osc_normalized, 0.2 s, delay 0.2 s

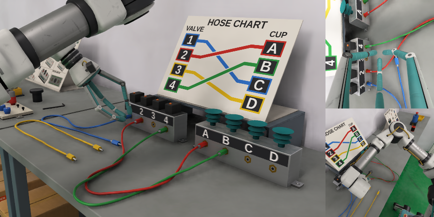R 592 -48 918, 48 -44 -76, -55 52 -65, 18, tips 0 -15 199, 14 8 199, -14 7 199. Base. Camera -21 -803 1230, 69 67 -29, 70 -71 1

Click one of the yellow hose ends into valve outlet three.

[-0.129, 0.103, -0.108, 0.011, 0.003, -0.314, 0.79, 0.000, 0.000, 0.000, 0.000, 0.000, 0.000, 0.000, 0.000, 0.000, 0.000, 0.000, 0.000]
